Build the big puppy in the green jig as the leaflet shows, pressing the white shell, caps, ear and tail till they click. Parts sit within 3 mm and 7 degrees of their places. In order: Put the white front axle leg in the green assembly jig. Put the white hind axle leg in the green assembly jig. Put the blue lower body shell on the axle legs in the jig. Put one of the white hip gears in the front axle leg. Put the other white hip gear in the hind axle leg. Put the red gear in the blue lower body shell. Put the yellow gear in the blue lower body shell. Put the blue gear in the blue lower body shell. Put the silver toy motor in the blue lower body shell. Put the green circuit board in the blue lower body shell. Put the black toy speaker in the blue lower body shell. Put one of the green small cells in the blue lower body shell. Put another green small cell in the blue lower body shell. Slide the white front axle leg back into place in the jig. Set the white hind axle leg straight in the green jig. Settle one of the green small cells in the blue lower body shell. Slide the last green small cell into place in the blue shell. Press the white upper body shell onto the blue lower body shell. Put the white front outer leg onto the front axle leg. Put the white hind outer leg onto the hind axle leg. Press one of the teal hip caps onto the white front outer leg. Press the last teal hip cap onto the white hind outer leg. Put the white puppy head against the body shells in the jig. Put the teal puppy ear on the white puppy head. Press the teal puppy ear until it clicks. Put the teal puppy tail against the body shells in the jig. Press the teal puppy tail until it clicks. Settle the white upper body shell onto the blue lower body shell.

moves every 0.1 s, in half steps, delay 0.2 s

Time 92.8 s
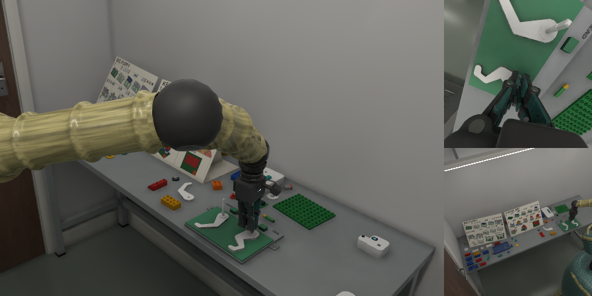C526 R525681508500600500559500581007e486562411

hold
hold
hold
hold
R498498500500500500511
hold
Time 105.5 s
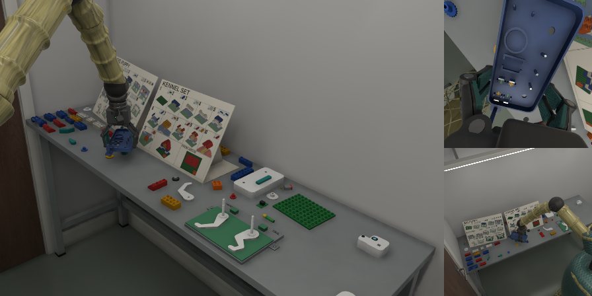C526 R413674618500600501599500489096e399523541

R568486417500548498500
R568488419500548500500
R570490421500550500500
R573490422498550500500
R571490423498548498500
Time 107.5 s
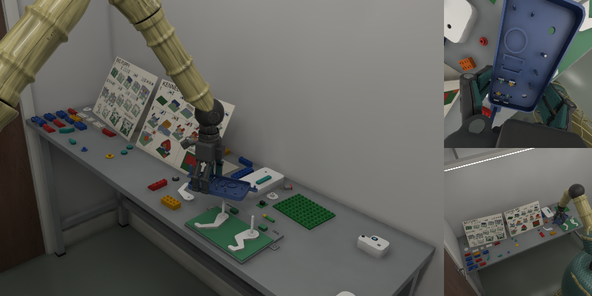C526 R497668540500600500457500410096e429512514

R562502455498536498500e528520496
R541506470498526498500e519518502
R521508485500514498500
R509506494500506498500
hold
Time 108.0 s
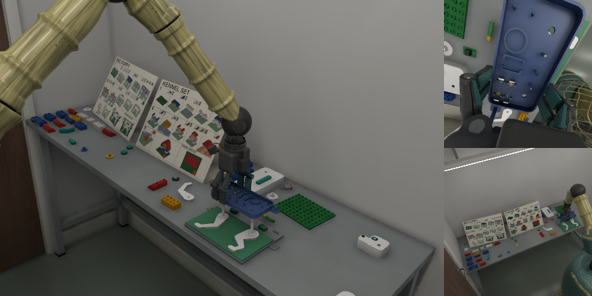C526 R514669528499600500428499430096e438518512

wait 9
R498498500
hold
hold
hold
R498500500
R498504502500502498500
R499508504
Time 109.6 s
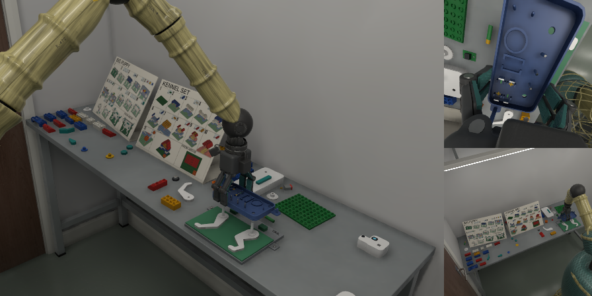C526 R514670527500600500428500431096e439519512

R498510502500502500500
R500510500
R500508500
R498510500
R498512500
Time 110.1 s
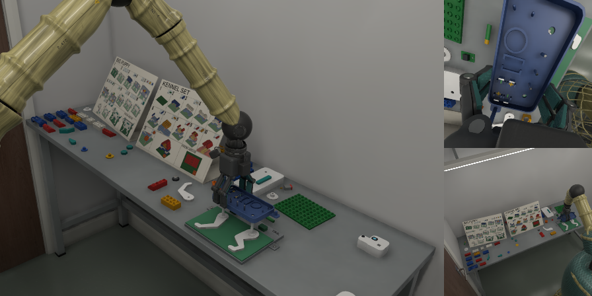C526 R514672528500600500427500432096e439520513

R500516500
R500516500
R500514498
R500508500
R498508500
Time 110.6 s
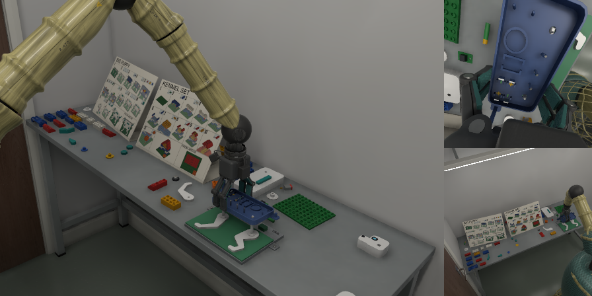C526 R514676528500600500427500432096e441523513

R498508500
R498510500
R500510500
R500510500
R498508498
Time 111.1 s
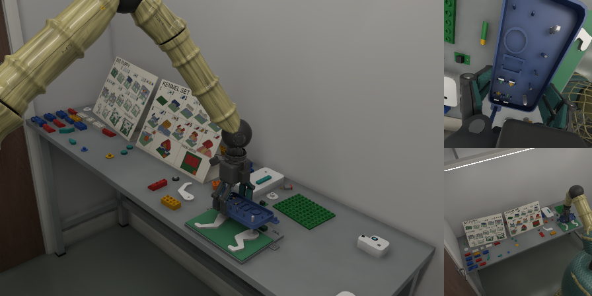C526 R514678528500600500427500432096e442524514

R498510498
R498510500
R498510500
R498510500
R500510500
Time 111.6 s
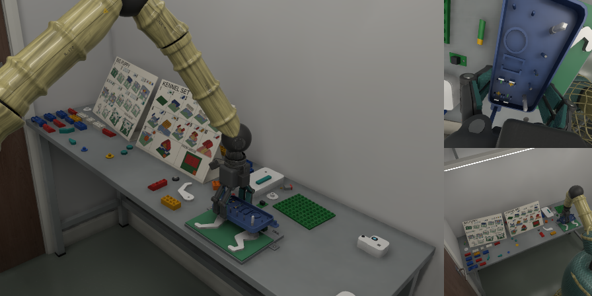C526 R514681528500600500427500432096e444526514

R500508500
R498508500
R498510500
R500510498
R500510498
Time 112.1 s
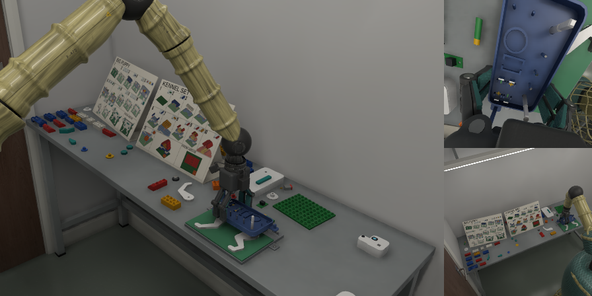C526 R514685528500600500427500432096e445528515

R498510500
R498498500
hold
hold
hold
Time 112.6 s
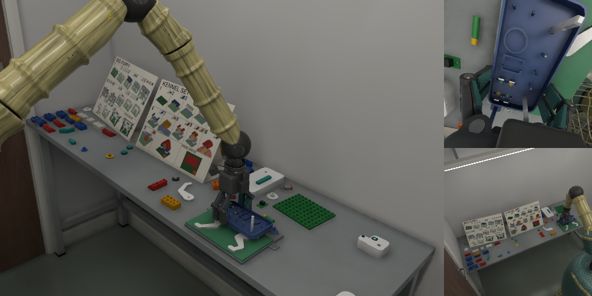C526 R514686528500600501427500432096e447529514

hold
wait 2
R500496500
R500494500
R500494500500498500500
R498496502502496502500
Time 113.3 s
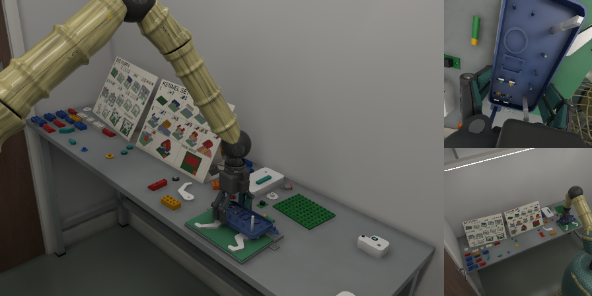C526 R514686528500600500427500432096e446529515

R498502502
R500508502
R500508500
R498498500
hold
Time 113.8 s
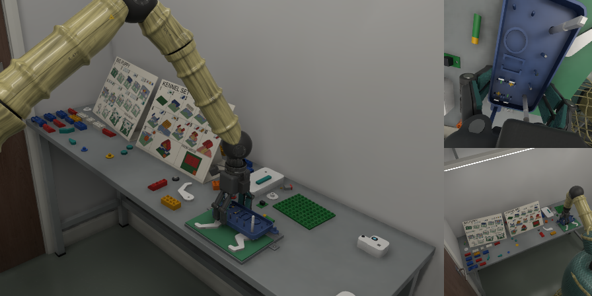C526 R514687528499600501428500430096e447529513

hold
hold
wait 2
R500498500500500500510
hold
hold
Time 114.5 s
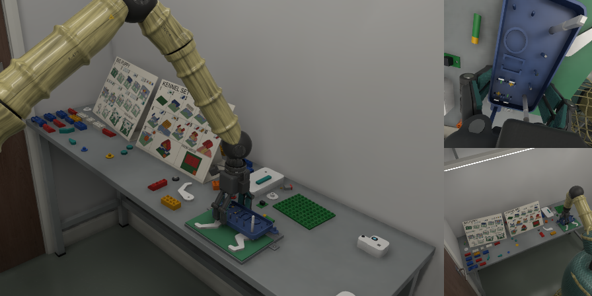C526 R514687528499600501428500431096e447529513

hold
hold
hold
R498472500
R498444500
R496418501
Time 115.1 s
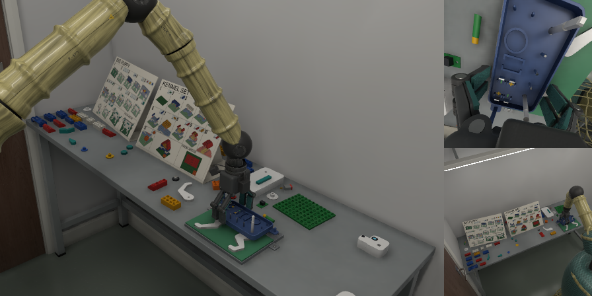C526 R514686528499600501428500431106e447529513

R488410501500496500486
R470426505500490500500
R450452507498486500467
R427478512498478500500
R409496516498472500476
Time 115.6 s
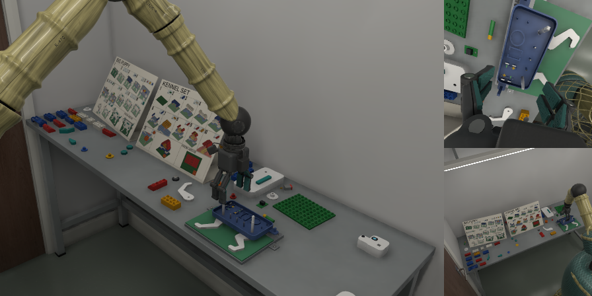C526 R511667529500600501431501428091e437516510

R403514514500470500500
R403524514500470500489
R405530515498472500500
R407532517500472500491
R417528514500474500500
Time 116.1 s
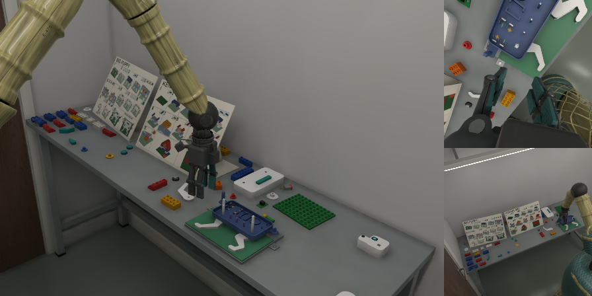C526 R488667532500600500451500413047e427508510

R432524509500480500500
R452520507500486502500
R470516505500490502500
R486508501
hold
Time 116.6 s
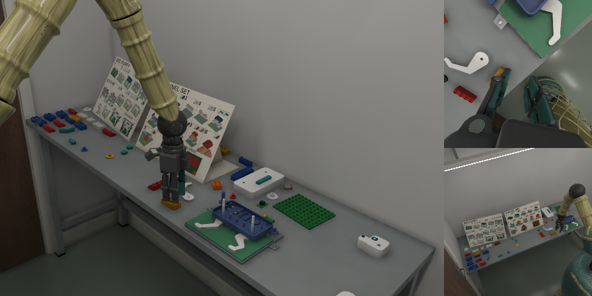C526 R467675536500600500470500405038e422507513

hold
hold
hold
hold
B501500502
B504500510
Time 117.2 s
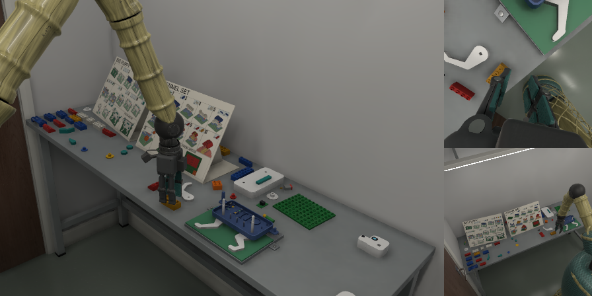C526 R466676536500600500472500404038e423507513

B508500521
R499502504 B513500531
R497500505 B517501541
B521501550
R498500502 B524501558
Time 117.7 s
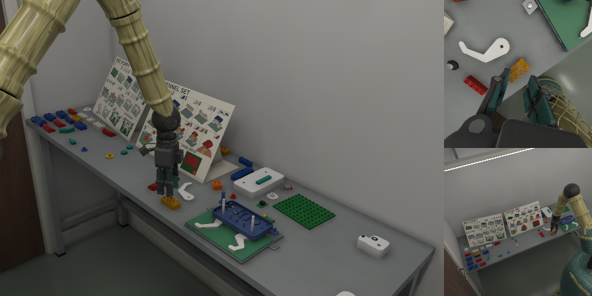C526 R461676551500600500479500402038e421507522

R498500502 B526502564
B529502571
R497498503 B531502574
B532502577
R498500500 B533502577
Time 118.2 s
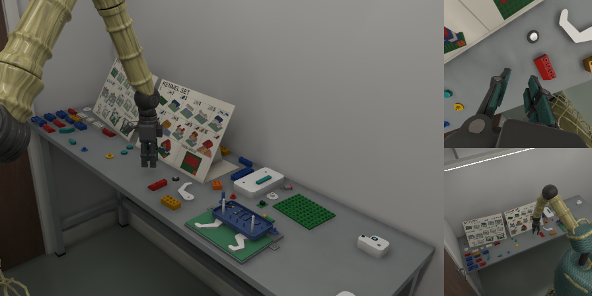C526 R438676599500600500503500400038e406507559

B533502577
B531502576
B529502573
B528502567
B525502559
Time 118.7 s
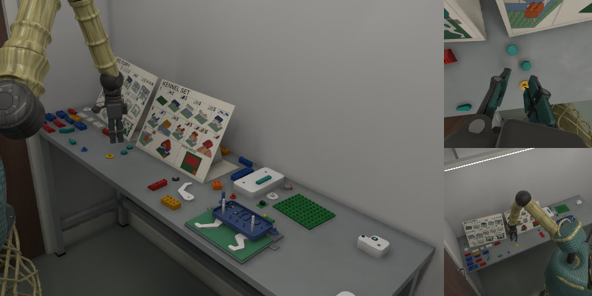C526 R395676647500600500532500405038e377508600

R502500498 B522501552
B518501543
B514501534
R502498498 B510501523
B505501512
